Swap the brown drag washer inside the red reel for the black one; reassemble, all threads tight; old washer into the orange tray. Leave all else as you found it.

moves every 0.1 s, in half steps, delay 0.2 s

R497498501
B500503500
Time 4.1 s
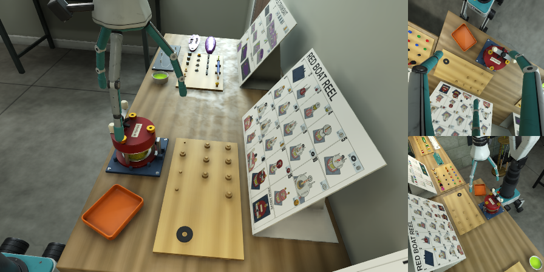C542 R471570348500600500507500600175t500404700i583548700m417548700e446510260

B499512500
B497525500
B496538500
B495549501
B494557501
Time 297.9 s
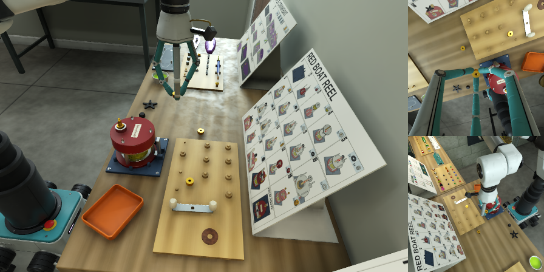C542 R482590383501600500426501433014t500488699i511507699m487508699e440514297

R395502400497442501500
R401504406497446501500e443516392
R421512427497456503500e454518418
R448518452499468504500e468516445
R472516479
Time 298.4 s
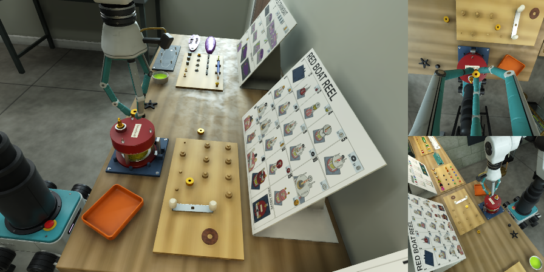C542 R463590363502600500456501410014t500488699i511507699m487508699e431516277

R488510493499492502500
hold
hold
hold
hold
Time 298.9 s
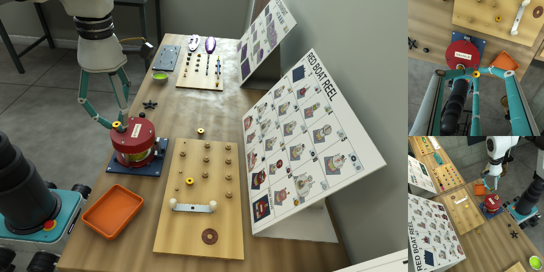C542 R456593357500600500469500405014t500488699i511507699m487508699e427517270

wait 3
R500510504
R502524505500498500500
R504542506500496500500
R506548507
R502544505500496500500
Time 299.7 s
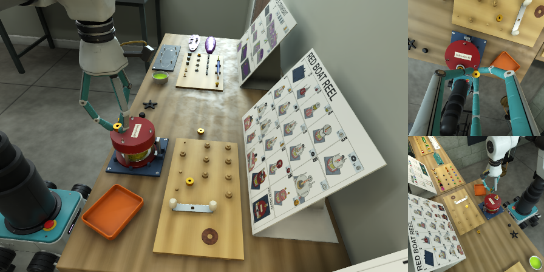C542 R456596357500600500470500405014t500488699i511507699m487508699e428519271

R501530503
R499520502
R497514501
hold
R499504502500508500500
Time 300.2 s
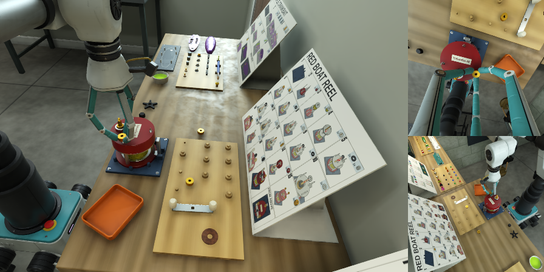C542 R457603358500600500472500404014t500488699i511507699m487508699e429524271

R497502501498550499500e498494499
R497500501498598499500t499507498i491496497m512494495
R496498500498634499500e494478500
R496498499501648498500
R496498499501652498500e490476498
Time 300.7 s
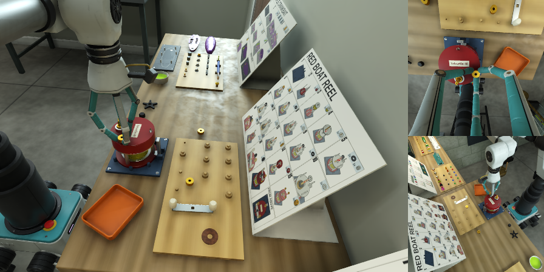C542 R457604358500600500442500418014t500488699i511506699m487508699e430523271

R496498500500652500500
R496498500500654500500i490498497m511492496e493478502
R496498500500654500500
R496498500500654500500e493480502
R497498501500654500500
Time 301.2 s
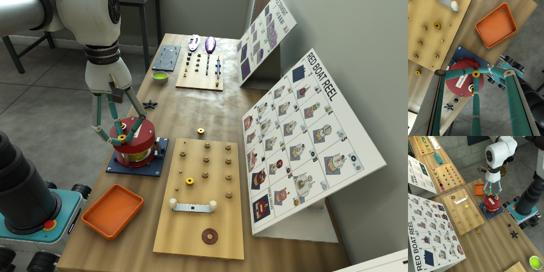C542 R456604357500600500401500514014t500488699i511506699m487508699e428518271

R499498502500654500500e492474503
R499498502500654500500
R499498502500654500500e492472505
R499500502500654500500
R499498502500654500500e492474505
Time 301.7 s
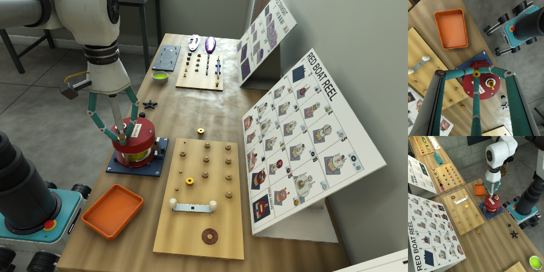C542 R456604357500600500479500598014t500488699i511507699m487509699e427512273

R499498502500654500500
R500498500500654500500e491472507
R500498500500654500500
R500498500500654500500i488498496m510490495e489468511
R500498500500654500500
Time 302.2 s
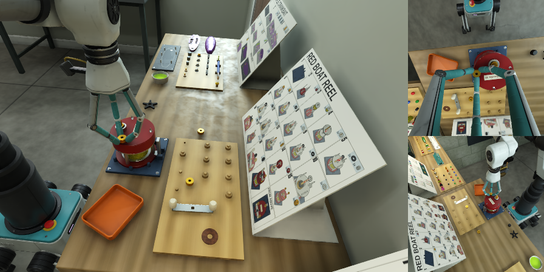C542 R456604357500600500578500563014t500488699i513506700m489509699e425506275

R501498498498654499500
R501498498498654499500e491470514
R501498498498654499500e487462517
R498498499501646498500
R498498499500604500500
